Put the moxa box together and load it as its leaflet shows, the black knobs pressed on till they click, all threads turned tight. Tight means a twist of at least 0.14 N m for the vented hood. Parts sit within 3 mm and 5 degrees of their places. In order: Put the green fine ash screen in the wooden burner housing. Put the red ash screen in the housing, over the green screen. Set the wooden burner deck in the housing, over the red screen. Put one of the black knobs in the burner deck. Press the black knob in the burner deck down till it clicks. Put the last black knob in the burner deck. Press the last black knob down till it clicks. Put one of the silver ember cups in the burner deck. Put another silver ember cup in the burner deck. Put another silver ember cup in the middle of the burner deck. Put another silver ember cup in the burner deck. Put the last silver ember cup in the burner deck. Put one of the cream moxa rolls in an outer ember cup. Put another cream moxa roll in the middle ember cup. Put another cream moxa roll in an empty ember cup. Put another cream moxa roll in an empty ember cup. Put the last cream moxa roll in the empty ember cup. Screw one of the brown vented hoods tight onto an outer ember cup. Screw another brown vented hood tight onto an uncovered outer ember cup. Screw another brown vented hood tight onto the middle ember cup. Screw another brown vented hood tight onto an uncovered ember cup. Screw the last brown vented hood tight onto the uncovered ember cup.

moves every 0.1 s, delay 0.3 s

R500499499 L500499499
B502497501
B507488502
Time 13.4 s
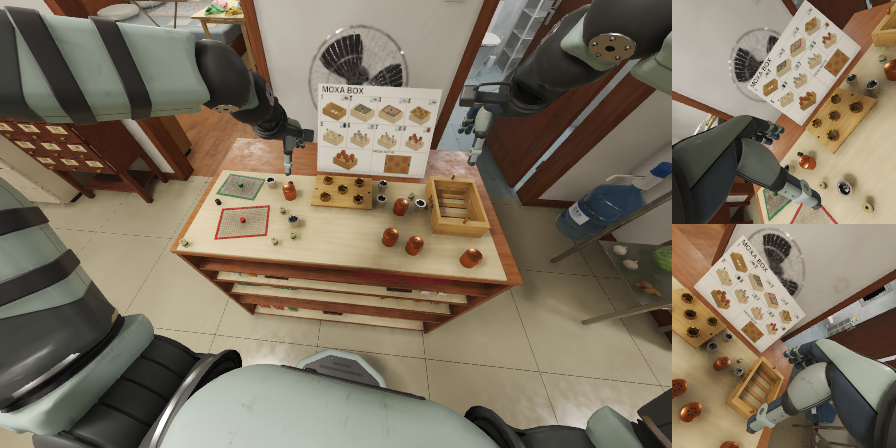C555 R564560344500600499518501598081t513490603i518589604m503590605r489590602e591512261 L477579358500600499482499402081t513510603i518411604m503411605r489410602e428507284 E511554

R501500499 B514475504
B521464506
B527454507
B530448508
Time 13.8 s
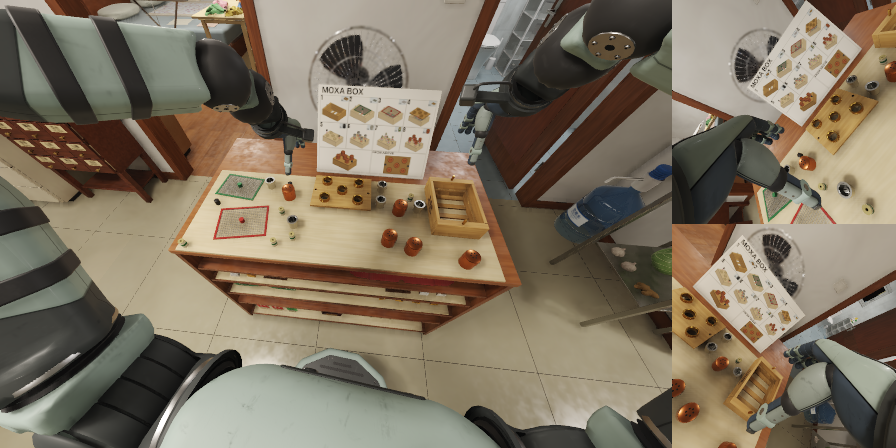C554 R565560344501600499518501598081t513490603i518589604m503590605r489590602e593513262 L478579358501600499482499402081t513510603i518411604m503411605r489410602e431508285 E511554

B532445509
B532446509
B530449508
B526455507
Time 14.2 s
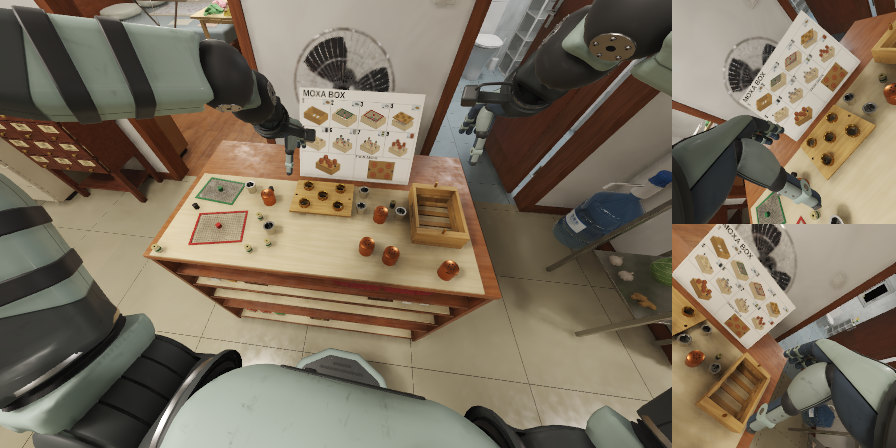C555 R565561344500600499519501598081t513490603i518589604m503590605r489590602e590513261 L477579358500600499482499402081t513510603i518411604m503411605r489410602e428507284 E511554

B522464506
B515475504
B507487502
hold
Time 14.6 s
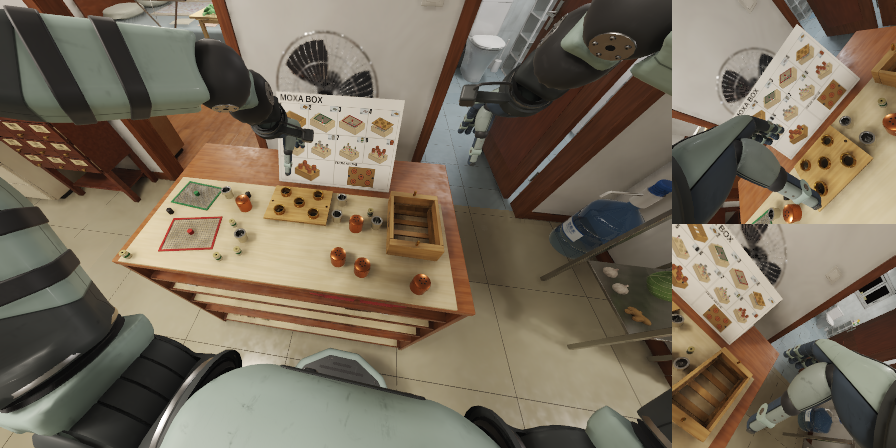C555 R564561343500600499518501598081t513490603i518589604m503590605r489590602e589512261 L477579357500600499482499402081t513510603i518411604m503411605r489410602e427507283 E511554

hold
hold
hold
L504501501
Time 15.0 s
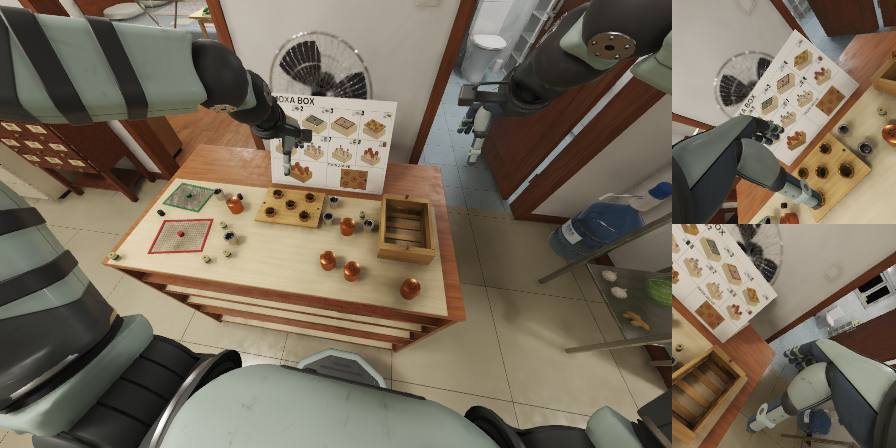C555 R564560343500600499518501598081t513490603i518589604m503590605r489590602e590512261 L477578357500600499482499402081t513510603i518411604m503411605r489410602e428507283 E511554

hold
hold
hold
hold
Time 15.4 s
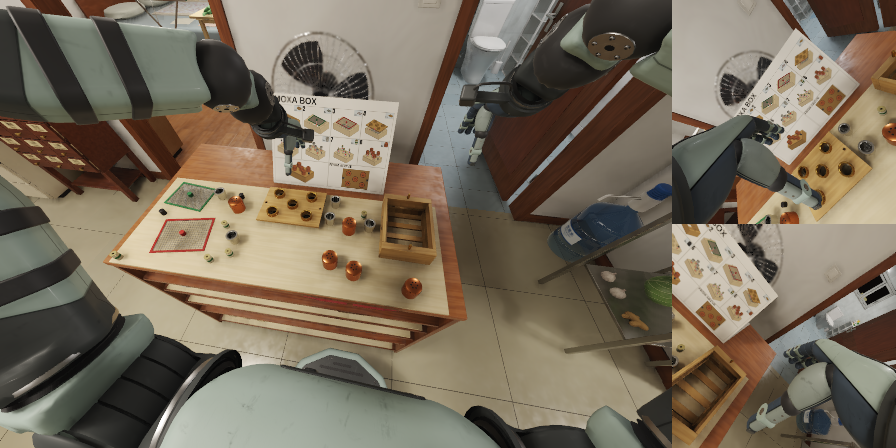C555 R564560344500600499518501598081t513490603i518589604m503590605r489590602e590512261 L477579358500600499482499402081t513510603i518411604m503411605r489410602e428507284 E511554

hold
hold
Li499500500m500508500r500503501
Li497500500m500529494r500520500
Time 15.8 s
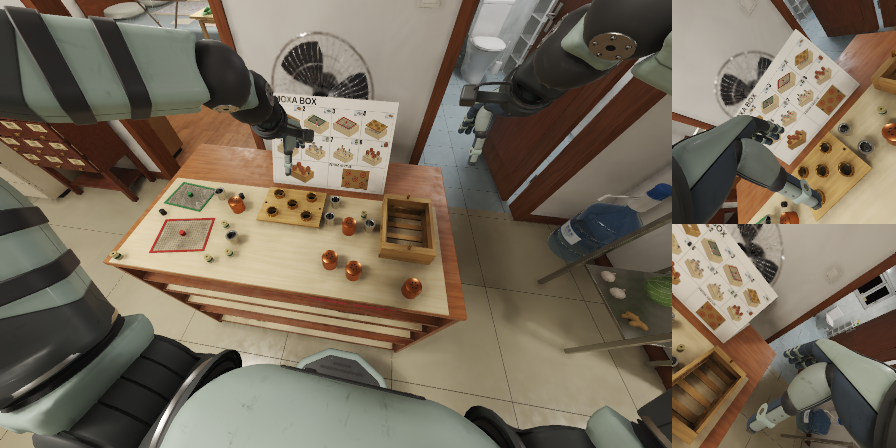C555 R565560344500600499518501598081t513490603i518589604m503590605r489590602e591512261 L477579358500600499482499402081t513510603i518411604m503411605r489410602e428507284 E511554

Li496500500m501546476r501549484
Li496500500m502541464r502550462
Lm503522468r502531458
Lr501508471
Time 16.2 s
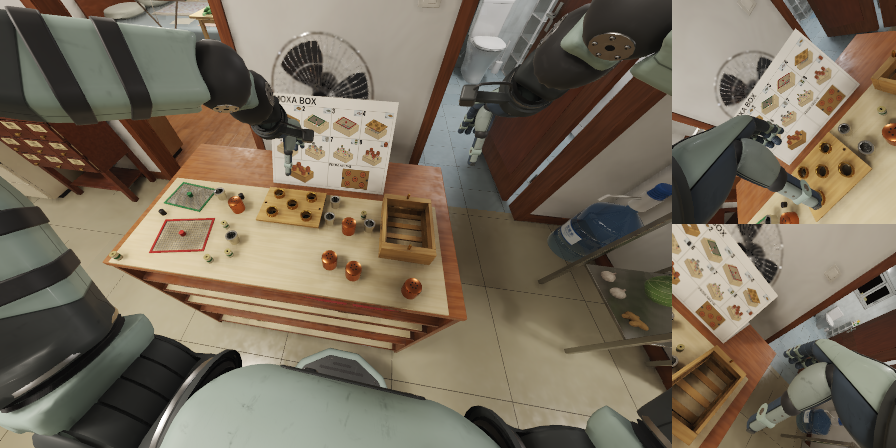C555 R564560344500600499518501598081t513490603i518589604m503590605r489590602e590512261 L477579358500600499482499402071t513510603i515411604m502442597r489436601e428507284 E511554

hold
Lm500500496r500500495
hold
Re492491494
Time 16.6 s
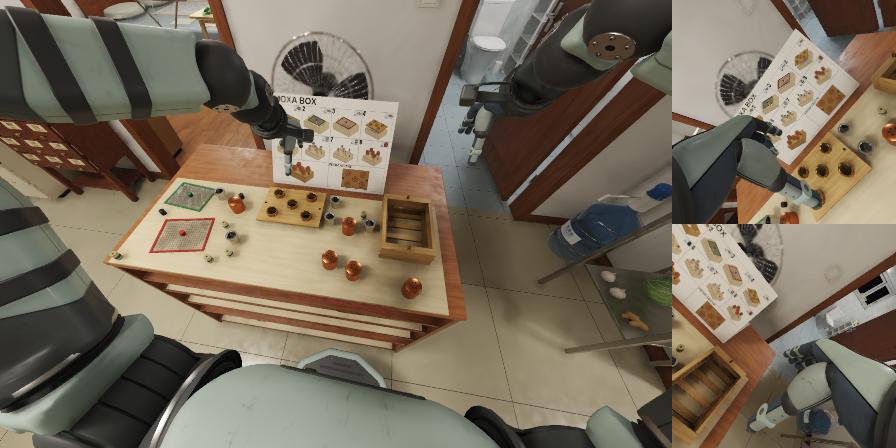C555 R564560344500600499518501598081t513490603i518589604m503590605r489590602e590512261 L477579358500600499482499402060t513510603i513411604m505464566r491466558e428507284 E511554

Re485484488
Re481482486
Re480484487
Re478485488
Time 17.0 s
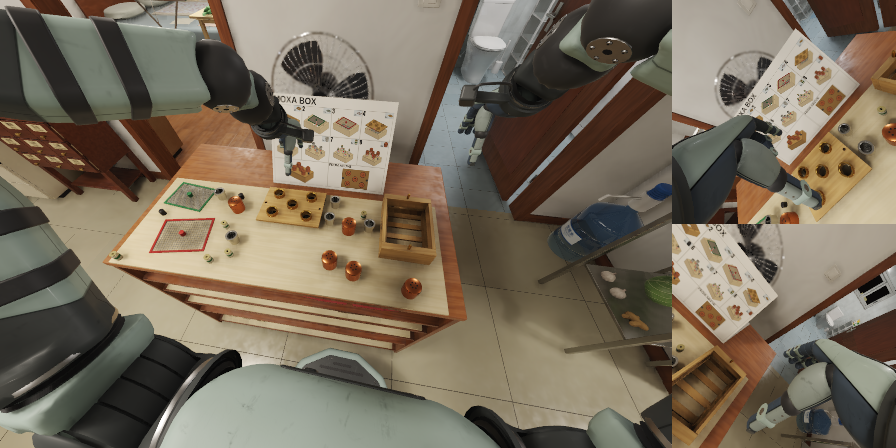C555 R564560344500600499519501598081t513490603i518589604m503590605r489590602e588509258 L477579358500600499482499402061t513511603i513411604m505463563r491467556e428507284 E511554

Re477486489
Re475487491
Re474488492
R499499499e473490494
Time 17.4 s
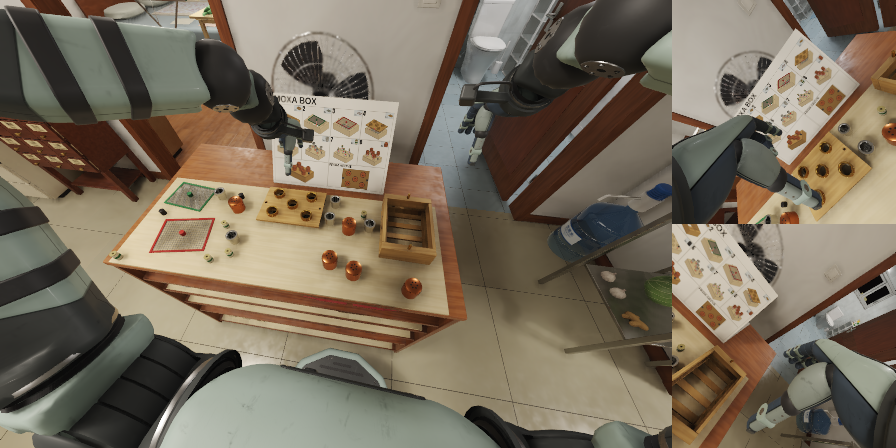C555 R565560344500600499519501598081t513490603i518589604m503590605r489590602e579502252 L477579358500600499482499402061t513511603i513411604m505463563r491467556e428507284 E511554

Re472492495
Re472494497
Re472496499
Re471498501
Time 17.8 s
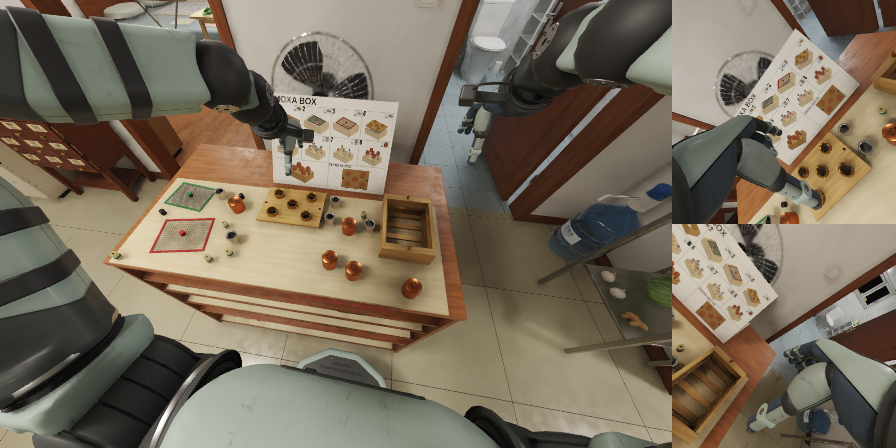C555 R564560344500600499519501598081t513490603i518589604m503590605r489590602e568498249 L477579358500600499482499402061t513511603i513411604m505463563r491467556e428507284 E511554

Re471500503
R501500498500499499500e470501504 L499500499t500499500i500506501
R508503492e465503505 L490504502500498500500t500496501i500509501
R517505483500500500500e461505505 L477510506500496500500t500492501i500511501
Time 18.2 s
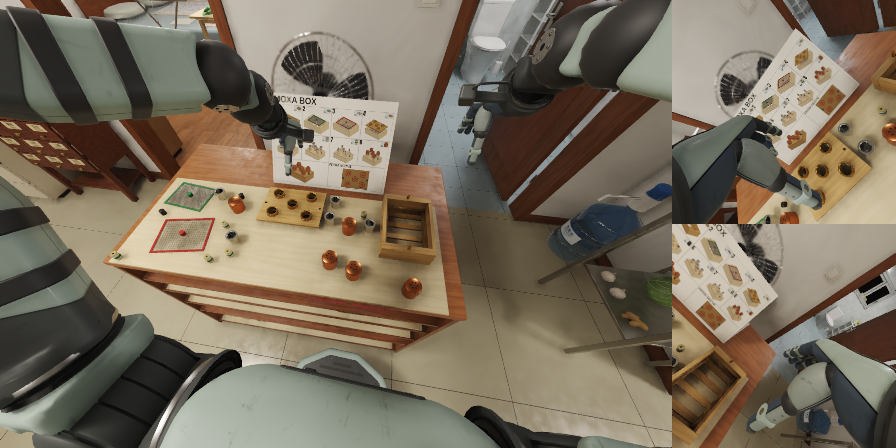C555 R564560344500600499519501598081t513490603i518589604m503590605r489590602e556496248 L477579358500600499482499402061t513511603i513411604m505463563r491467556e428507284 E511554

R526507473e467506504 L464516511500494500500t500490501i500510500
R532508466500501500500e480505502 L455521513500492500500t500489500i500510500
R537509463e492502500 L450523515501491500500t500489500i500510500
R539510462500501501500e502499499 L450523515501491500500t500489500i500511500
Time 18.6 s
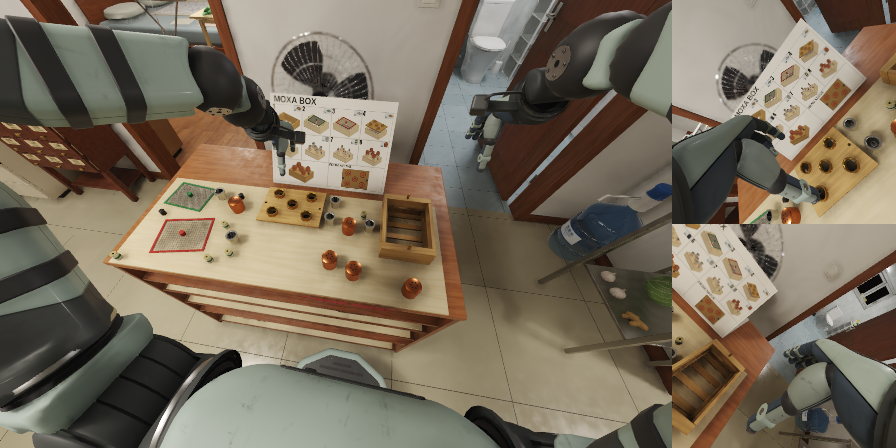C555 R571562338501600499519501598081t513490603i518589604m503590605r489590602e541498249 L469583360500600499487499401046t513503605i513424605m505463563r491467556e424510285 E511554

R540510462e509497499 L451523515500491501500t500489500i500511500
R540510462500501500500e514497498 L451523515500491501500t500490500i500505500
R540511462e517496497 L450523515500491501500t500491500i500504500
R539510462500501500500e521496496 L450523515501491500500t500494499i501509498m500500499
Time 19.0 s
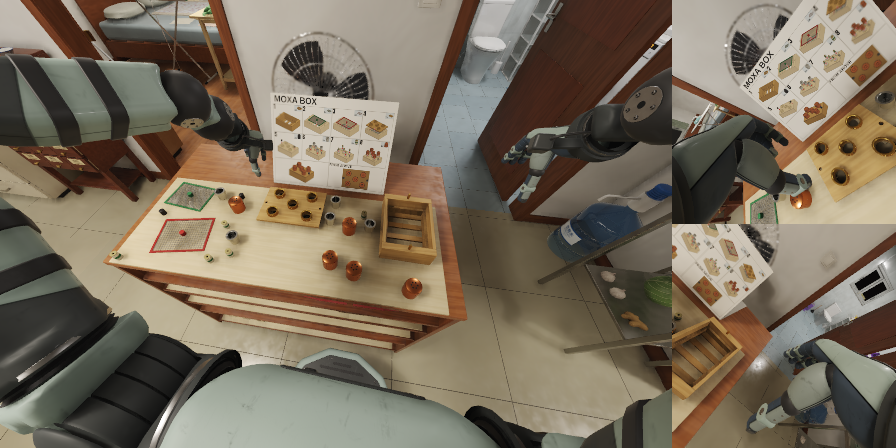C555 R586566323500600499520501598081t513490603i518589604m503590605r489590602e540498248 L448593367500600499499499400026t513489605i513437605m505463563r491467556e415516287 E511554

R539510462e523497500 L449523515501491500500t500501500i500501500
R539510462500501500500e522500508 L450523515500491500500t499500500i500500501
R539511462e522503516 L451522515500491500500t500497500i500501500
R539511462500501500500e526506519 L450523515501491500500t501481495i502517495m500500498r500499498
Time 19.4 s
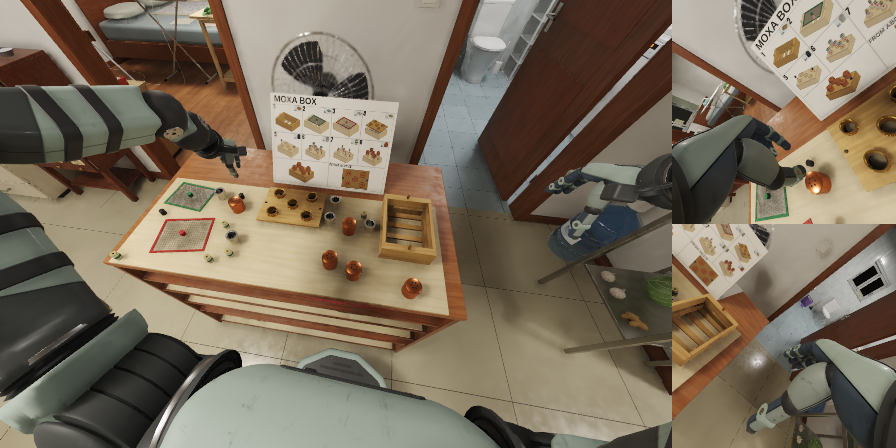C555 R602570307500600500521500598081t513490603i518589604m503590605r489590602e548496246 L427603374500600500512499401015t513481604i513444604m505464562r491467556e408524290 E511554

R539511463e531508519 L450523515501491501500t500498500i499499500m500500501r500499500
R537510464500501500500e534509518 L450522515500491501500m500500501r500500501
R531508470e530509514 L451522515500491500500i499491502
R522506478e523506506 L450522515501491500500
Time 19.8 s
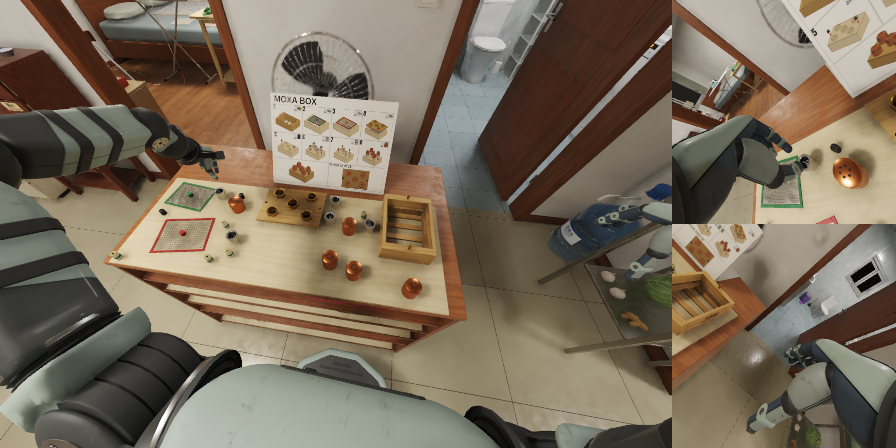C555 R618575292500600500523500597081t513490603i518589604m503590605r489590602e559498252 L406613381500600499525499403002t513472602i514451603m506464561r491466554e405533294 E511554

R512503488 L450523515501491501500
L452521514501491501500
L461519511501493500500
L473514508501495500500
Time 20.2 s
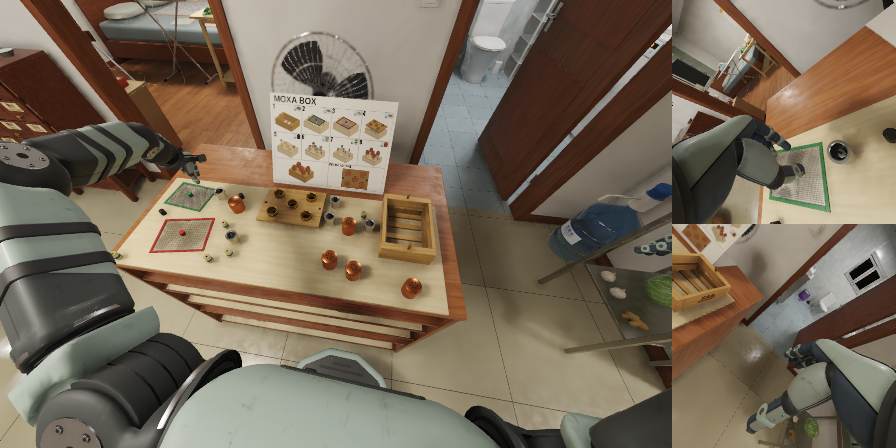C555 R628578283500600500523500597081t513490603i518589604m503590605r489590602e568500255 L385622388500600499537499407014t512479604i513443605m506463562r491466556e405545301 E511554

L487507504
R501500498
hold
L501498498
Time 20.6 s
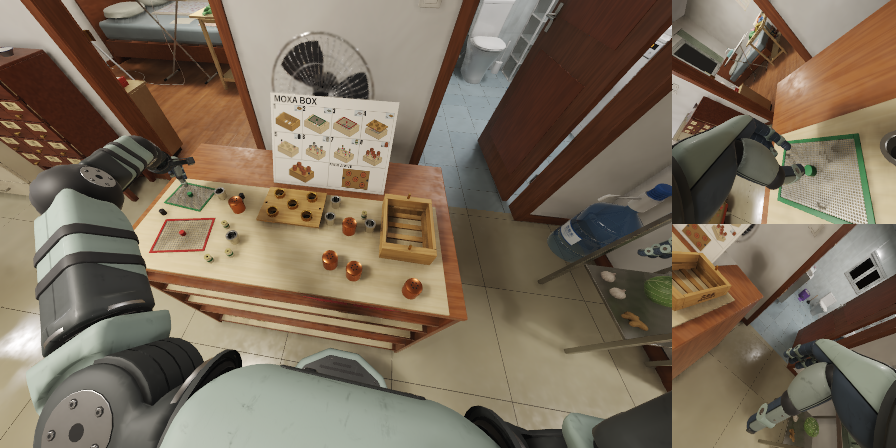C555 R628577283500600500523500597081t513490603i518589604m503590605r489590602e569500255 L372629392500600499544499410014t512479604i513442605m506463562r491466556e408557306 E511554

hold
hold
L501498498
R501499498
hold
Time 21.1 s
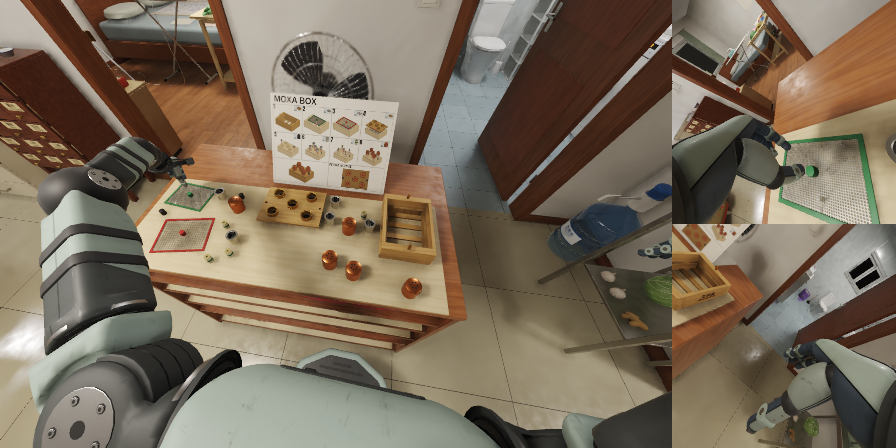C555 R628577283500600500523500597081t513490603i518589604m503590605r489590602e569500255 L372629392500600500544500410014t512479604i513442605m506463562r491466556e408557306 E511554

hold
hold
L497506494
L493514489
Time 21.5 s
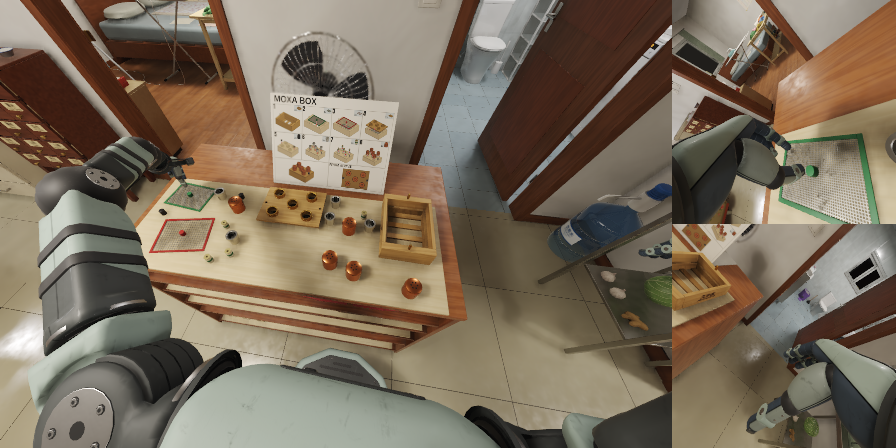C555 R628577283500600500523500597081t513490603i518589604m503590605r489590602e569500255 L372629392500600500544500410014t512479604i513442605m506463562r491466556e408557306 E511554

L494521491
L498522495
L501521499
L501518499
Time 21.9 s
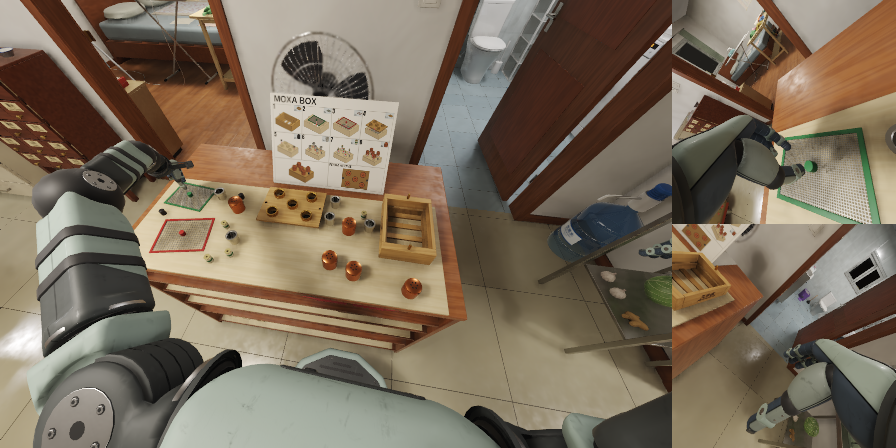C555 R628577283500600500523500597081t513490603i518589604m503590605r489590602e569500255 L370633389500600500544500410014t512479604i513442605m506463562r491466556e406559305 E511554

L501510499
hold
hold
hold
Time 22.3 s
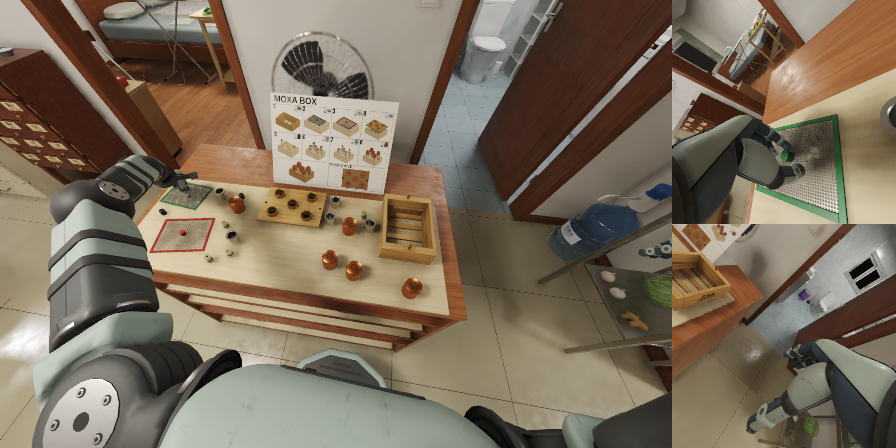C555 R628577283500600500523500597081t513490603i518589604m503590605r489590602e569500255 L370642389500600500544500410014t512479604i513442605m506463562r491466556e407564306 E511554

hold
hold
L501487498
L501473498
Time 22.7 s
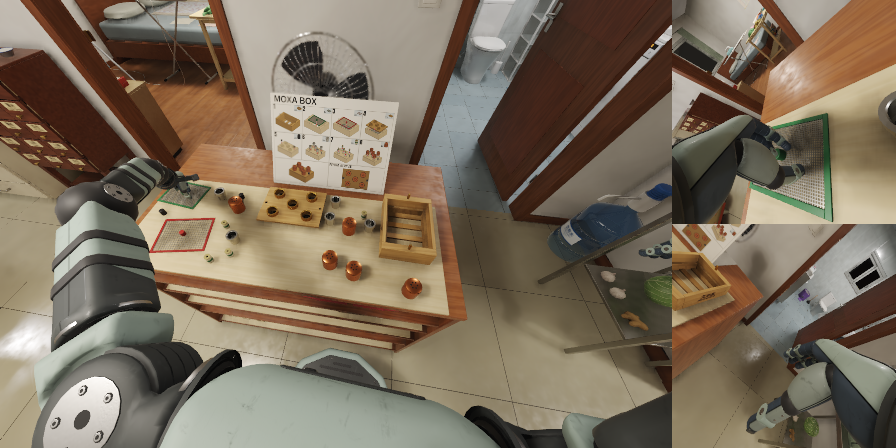C555 R628577283500600500523500597081t513490603i518589604m503590605r489590602e569500255 L370642389500600500544500410014t512479604i513442605m506463562r491466556e407564306 E511554

R501500498 L501457498
L501449498
L501445498
L501446499
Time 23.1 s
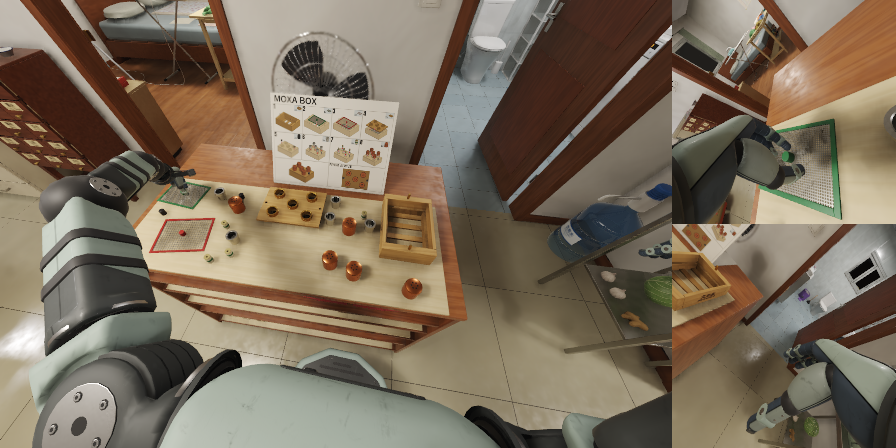C555 R628577283500600500523500597081t513490603i518589604m503590605r489590602e569500255 L370632389500600500544500410014t512479604i513442605m506463562r491466556e406557305 E511554

L501457499
L501470499
L501484498
hold
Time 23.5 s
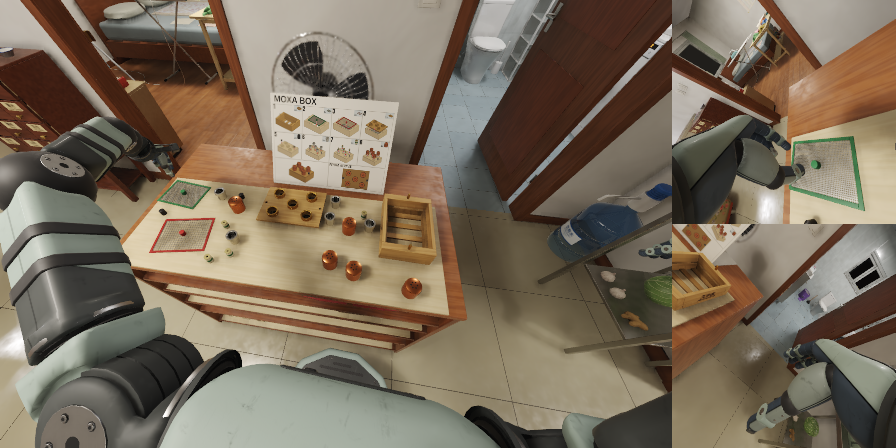C555 R628577283500600500523500597081t513490603i518589604m503590605r489590602e569500255 L370612389500600500544500410014t512479604i513442605m506463562r491466556e406546302 E511554

L500499498
hold
B500501500
B501507500
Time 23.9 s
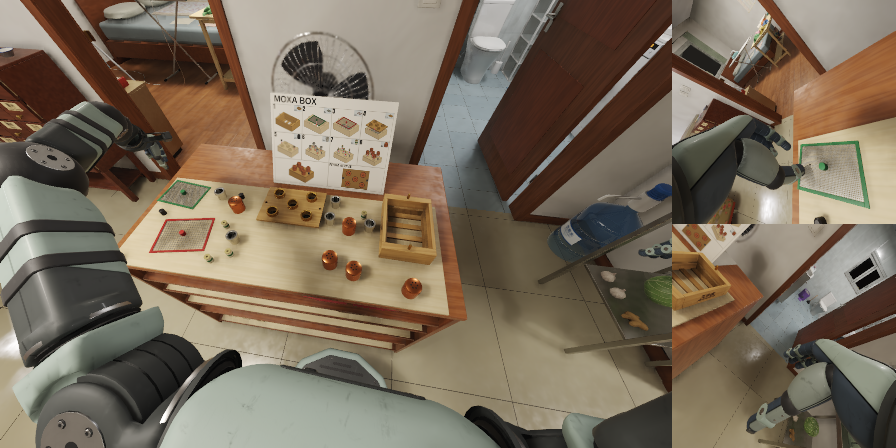C555 R628577283500600500523500597081t513490603i518589604m503590605r489590602e569500255 L370608389500600500544500410014t512479604i513442605m506463562r491466556e407544302 E511554

B502516500
B502520500
B502514500
hold
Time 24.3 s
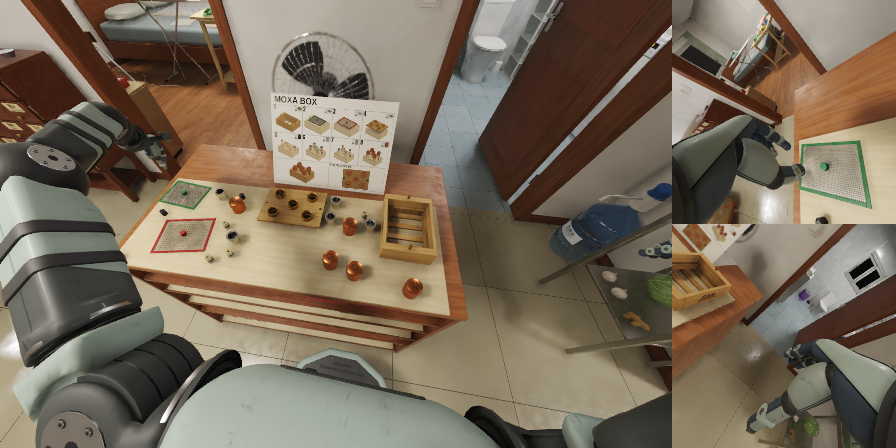C554 R628578283499600500523500597081t513490603i518589604m503590605r489590602e567500255 L370607389499600500544500410014t512479604i513442605m506463562r491466556e405544302 E511554

hold
hold
hold
hold
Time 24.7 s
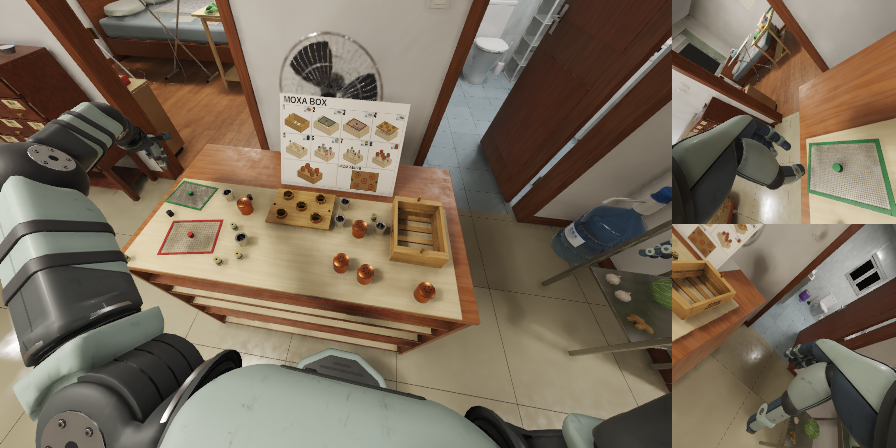C555 R629577282500600500523500597081t513490603i518589604m503590605r489590602e571500254 L371608389500600500544499410014t512479604i513442605m506463562r491466556e409544301 E511554

hold
hold
hold
hold
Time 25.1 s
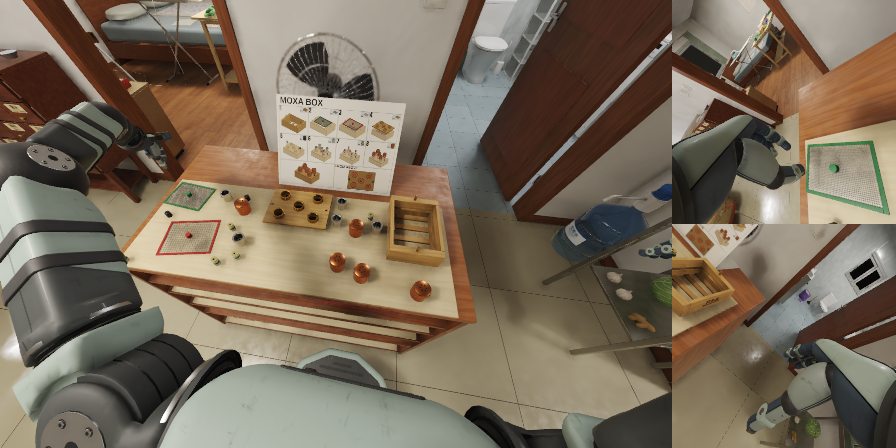C555 R628577283500600500523500597081t513490603i518589604m503590605r489590602e569500255 L370608389500600500544500410014t512479604i513442605m506463562r491466556e407544302 E511554

hold
L500511499
L499525500
L498538500
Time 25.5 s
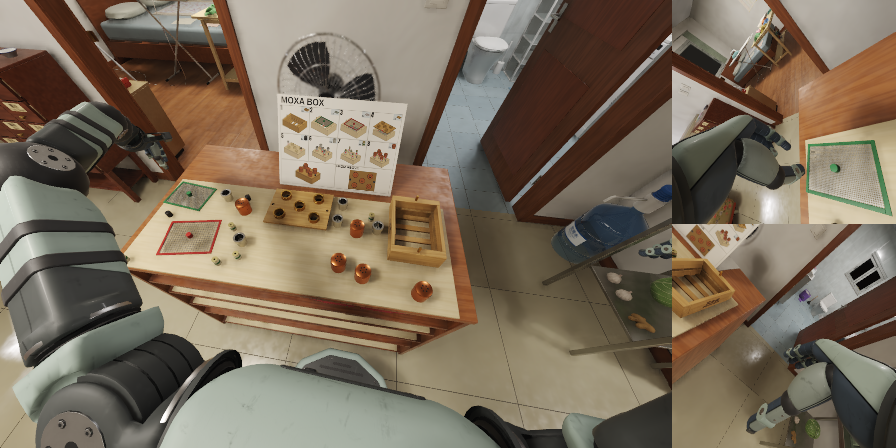C555 R628577283500600500523500597081t513490603i518589604m503590605r489590602e569500255 L370608389500600500544500410014t512479604i513442605m506463562r491466556e407544302 E511554

L499543500
L500538500
L500527499
L500513499
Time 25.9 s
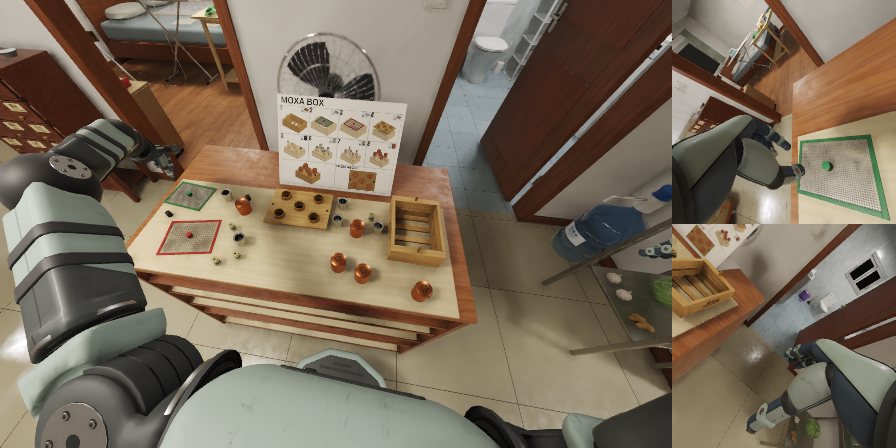C555 R628577283500600500523500597081t513490603i518589604m503590605r489590602e569500255 L370622389500600499545500410014t512479604i513442605m506463562r491466556e406552304 E511554

L501503498
hold
L501499498
L500500499
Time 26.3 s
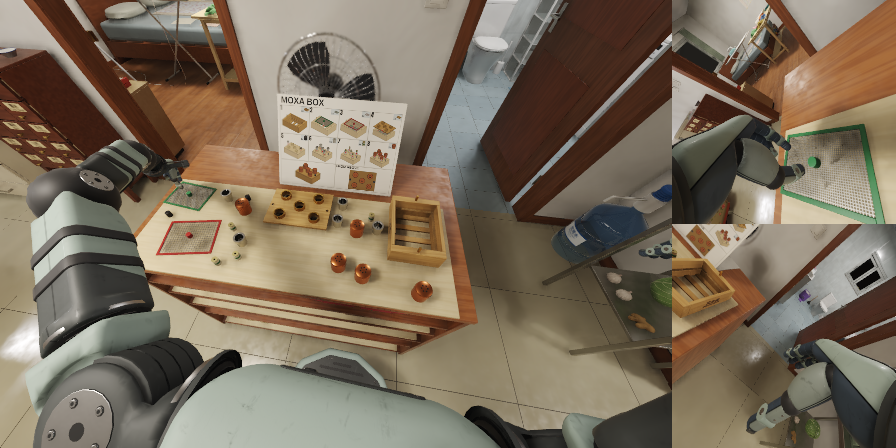C555 R628577283500600500523500597081t513490603i518589604m503590605r489590602e569500255 L370630390500600500545500410014t512479604i513442605m506463562r491466556e407556305 E511554

L500506499
L501514499
L500521499
L500523499
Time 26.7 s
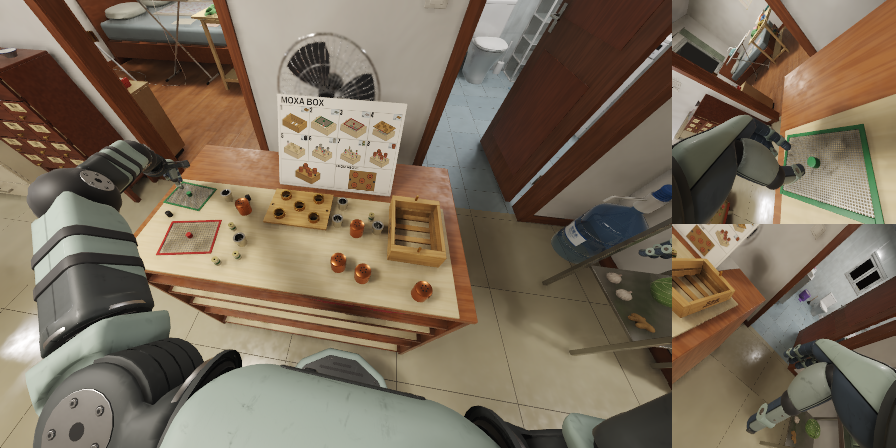C555 R628577283500600500523500597081t513490603i518589604m503590605r489590602e569500255 L369631390500600500544500410014t512479604i513442605m506463562r491466556e406557305 E511554

L500521499
L501515498
L501507498
hold
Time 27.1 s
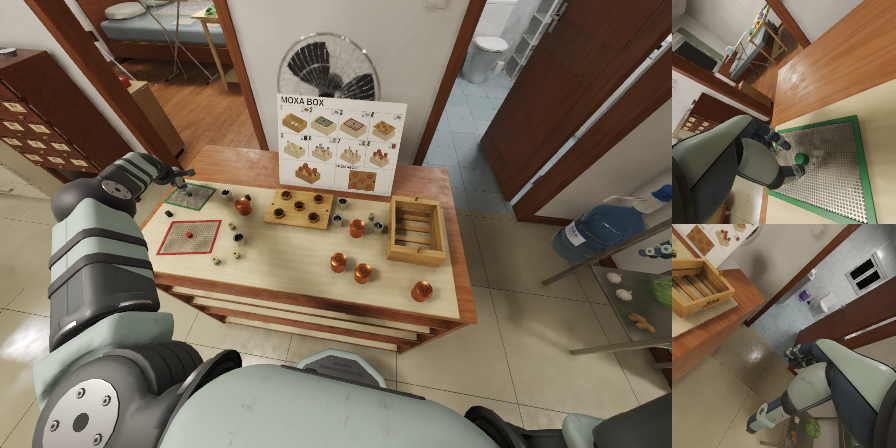C555 R628577283500600500523500597081t513490603i518589604m503590605r489590602e569500255 L369641390500600500544500410014t512479604i513442605m506463562r491466556e408565307 E511554

hold
hold
L501498499500500501500
Lt500498500i500501500
Lt500495500i500504500
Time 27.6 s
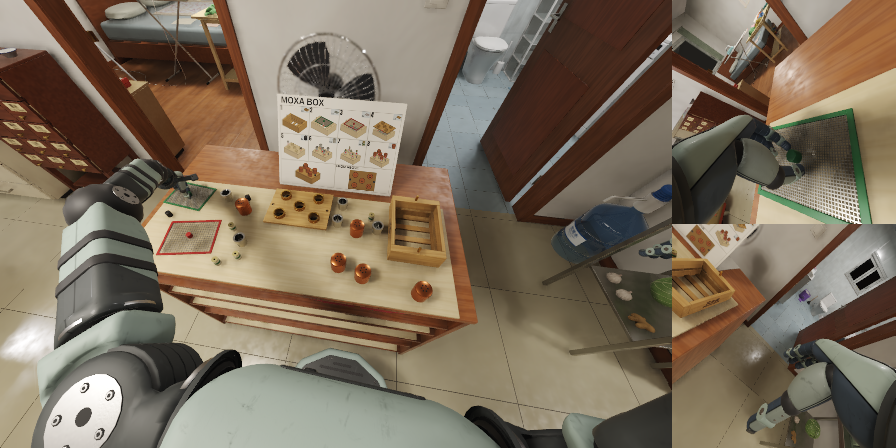C555 R628577283500600500523500597081t513490603i518589604m503590605r489590602e569500255 L369642390500600500545500410014t512479604i513442605m506463562r491466556e408566307 E511554

L501499499
Lt500496500i500504500
Lt500496500i500504500
Lt500496500i500504500
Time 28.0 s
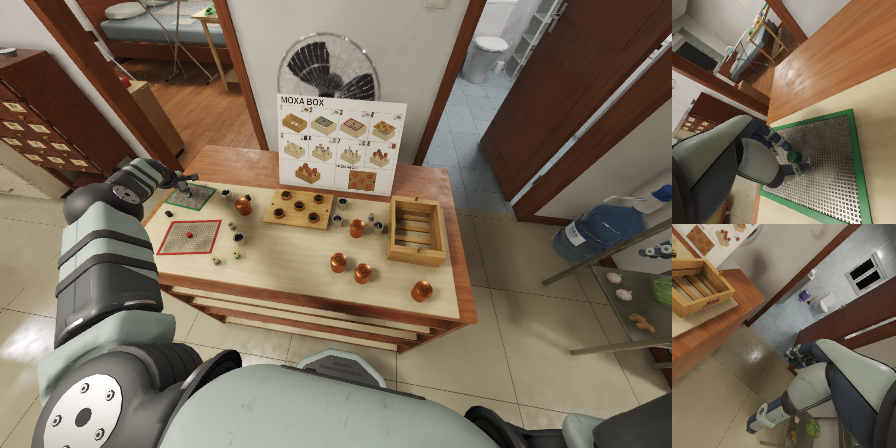C555 R628577283500600500523500597081t513490603i518589604m503590605r489590602e569500255 L369642390499600500545500410009t512476604i513445605m506463562r491466556e408566307 E511554

Lt500501500i500505500
Lt500498499i500502499m500500499r500500499
L501497499t500497499m500500498r500500498
L501487498t500494499i500503499
L501474498m500500498r500500498
L504465497500501500500
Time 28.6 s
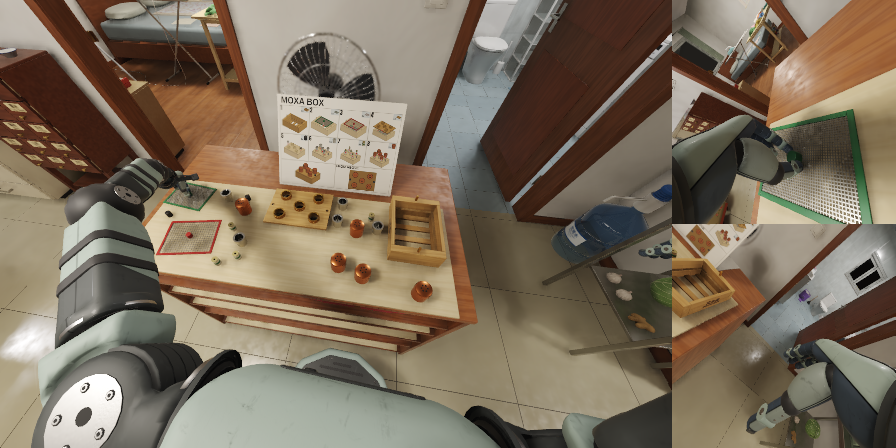C555 R628577283500600500523500597081t513490603i518589604m503590605r489590602e569500255 L369642390499600500545500410006t512474604i513449605m506463562r491466555e408566307 E511554

L511465495500502500500t501497499
L529475492500506500500
L547488488500510500500
L556495486500512500500
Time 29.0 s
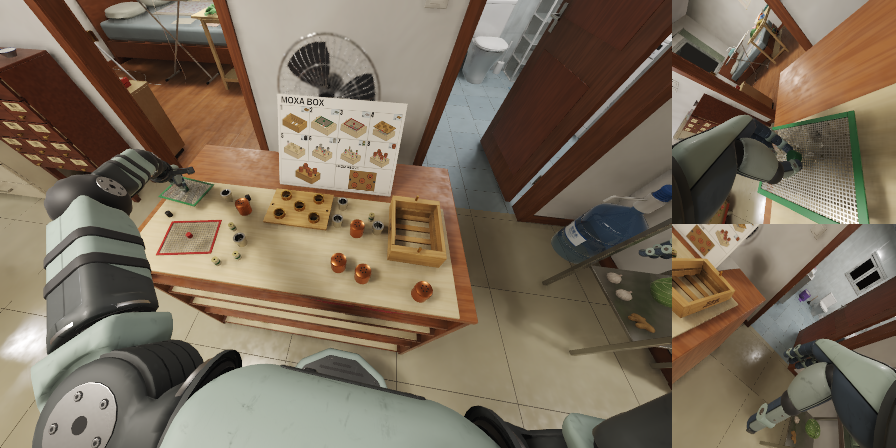C555 R628577282500600500523500597081t513490603i518589604m503590605r489590602e569500255 L370632390499600500544500410005t512473605i513448606m506463560r491466553e406555305 E511554

L557495485500512500500e497479490
L556495486499513500500e500483492
L556496486499513500500e503485495
L557496486500513500500
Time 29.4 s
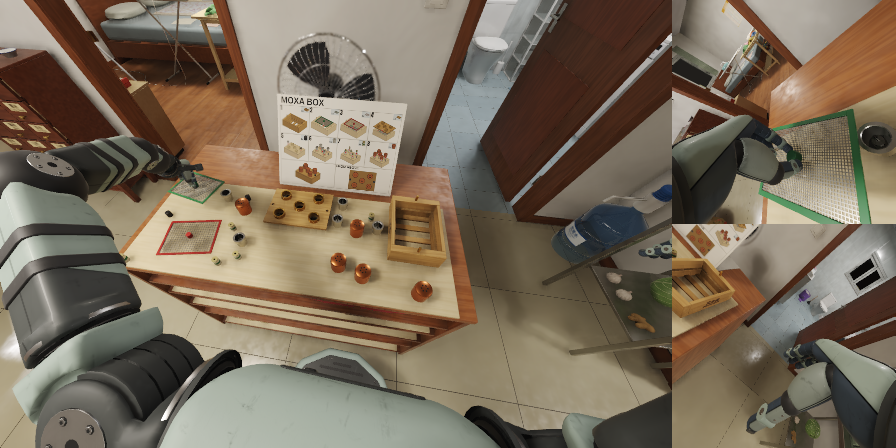C555 R628577283500600500523500597081t513490603i518589604m503590605r489590602e569500255 L389627385499600500531501405005t513473604i513448606m506463560r491466553e404543299 E511554

L557496486500512499500
L556496486500512499500
L556496486500512500500
L556496486500513500500
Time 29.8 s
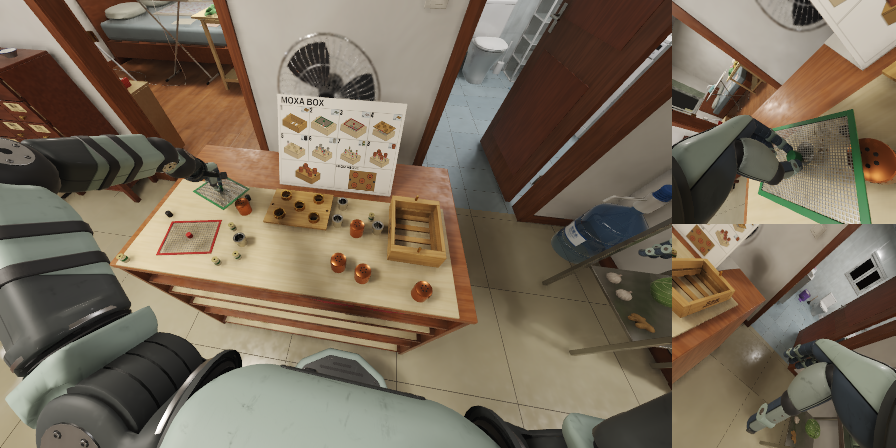C555 R628577283500600500523500597081t513490603i518589604m503590605r489590602e569500255 L412626380499600500513501401005t513473604i513448606m506463560r491466553e406537297 E511554

L557496486500513500500
L556496486500512499500
L555496486499512499500e519495509
L556496486500513500500e522495510
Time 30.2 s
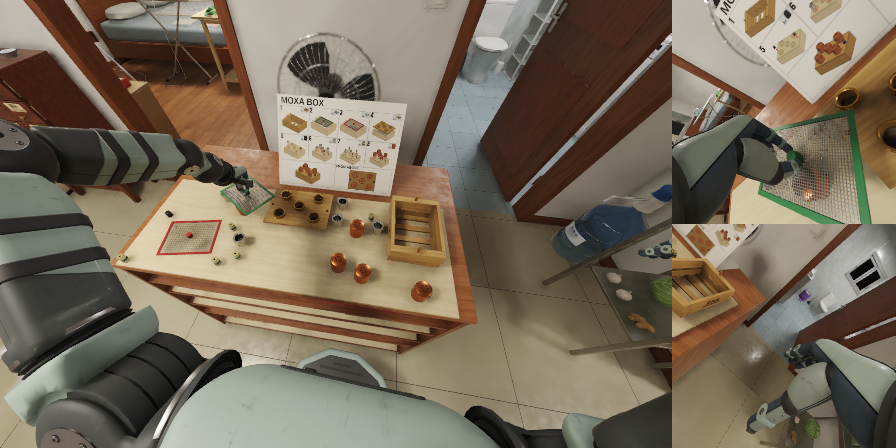C555 R628577283500600500523500597081t513490603i518589604m503590605r489590602e569500255 L436625374499600500495500400005t513473604i513448606m506463560r491466553e412532299 E511554

L556496486500513500500e525495510
L556496486500512500500e527495510
L556496486500512500500
L556496486500513499500
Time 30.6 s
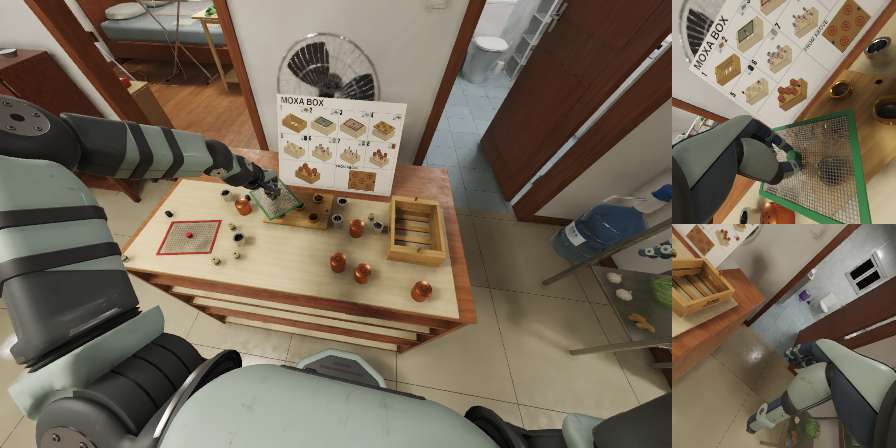C555 R628578283500600500523500597081t513490603i518589604m503590605r489590602e569500255 L459623369499600500477500403005t513473604i513448606m506463560r491466553e421529302 E511554

L555496486500513499500
L554496486500512500500
L555496486500512500500
L556495486500512500500
